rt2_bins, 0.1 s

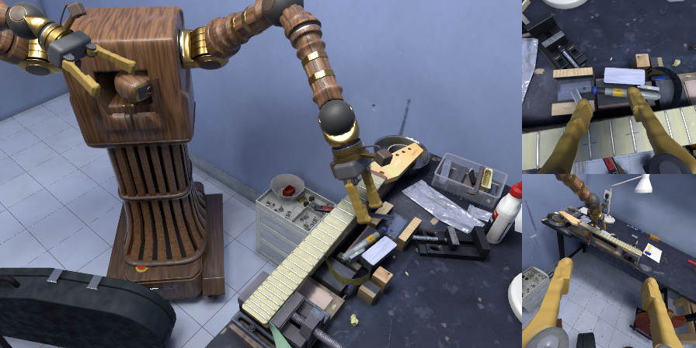R 387 53 325, 43 81 -40, 89 -45 6, 100. L 583 573 98, 47 34 -81, 76 -62 18, 53. Camera 1159 289 731, -74 7 -67, 8 100 1

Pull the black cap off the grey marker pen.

0 128 128 128 128 128 128 0 129 128 128 128 128 128 120
